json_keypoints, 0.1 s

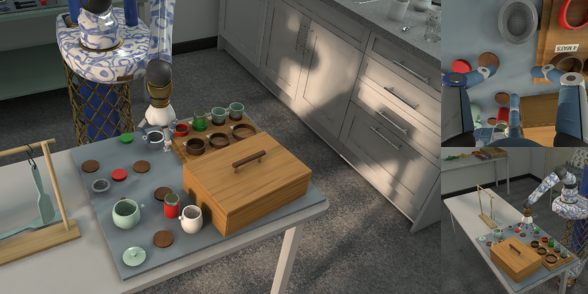R 536 64 102, 0 0 -100, 50 87 0, 65, tips 0 -43 145, 34 19 141, -34 19 142. Base. Camera 1551 -265 979, -68 36 -64, 43 90 6
{"arm": {"points": [536.6, 63.4, 222.2, 515.2, 26.9, 102.2, 557.6, 100.1, 102.2], "thumb": [0.0, -43.3, 144.6], "index": [33.6, 19.1, 141.1], "middle": [-33.9, 19.4, 142.0]}, "base": [0.0, 0.0, 0.000]}

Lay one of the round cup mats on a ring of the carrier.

{"arm": {"points": [538.3, 28.9, 212.0, 517.9, -6.5, 92.0, 558.8, 64.2, 92.0], "thumb": [0.0, -41.0, 144.3], "index": [32.7, 18.9, 140.4], "middle": [-32.8, 19.1, 141.1]}}
